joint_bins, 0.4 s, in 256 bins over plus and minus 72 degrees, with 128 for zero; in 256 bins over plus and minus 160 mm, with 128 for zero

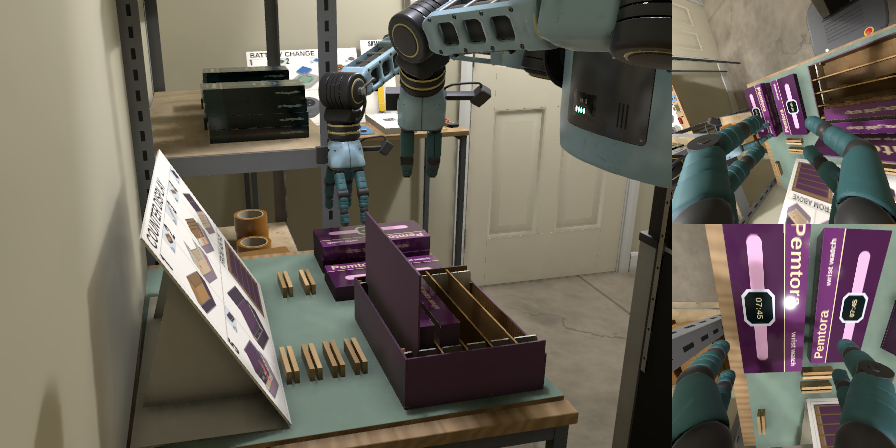R joints 101 66 -114 109 -88 73 132, 446 -289 121, 0 6 -100, 1 100 6, 112, tips 19 -64 131, 19 64 131, -19 63 131, -19 -64 131. L joints 113 30 -104 103 -49 60 133, 397 -40 282, -18 -50 -85, 29 80 -53, 43, tips 19 30 131, 19 -30 131, -19 -29 131, -19 30 131. Torso joints 735. Base. Camera 750 890 525, -22 -92 -34, -97 24 -2

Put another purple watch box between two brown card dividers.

127 128 128 127 127 128 128 255 128 128 128 128 128 128 128 128 128 128 128 128 129 125 128 126 128 129 129 100 128 128 128 128 128 128 128 128 128 128 128 128 129 128 128 128
